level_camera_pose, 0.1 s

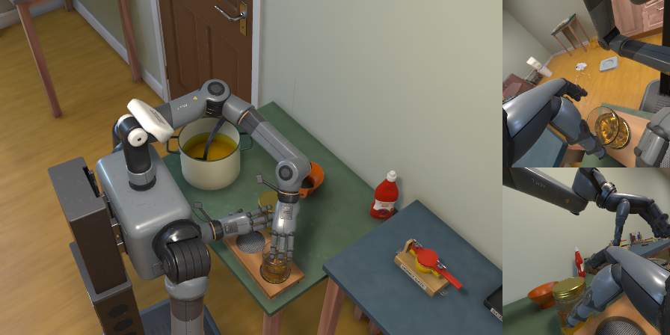R 29 1507 1135, 55 43 71, 81 -48 -34, 96, tips 17 -13 122, 29 101 125, 6 107 125, -18 107 121. L 95 1442 982, -2 100 1, 9 -1 100, 96, tips 17 13 122, 29 -105 124, 6 -107 124, -18 -107 121. Base. Camera 1644, 1 75 66, 100 -1 0
R507877534555543571581452466096t500500500i500500500m500500500r500500500 L524860495498600501509499600096t500500500i500500500m500500500r500500500 B500500500

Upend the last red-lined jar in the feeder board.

R510878534551543575586467460096i500504498m500499501 Lt500500499i500499500
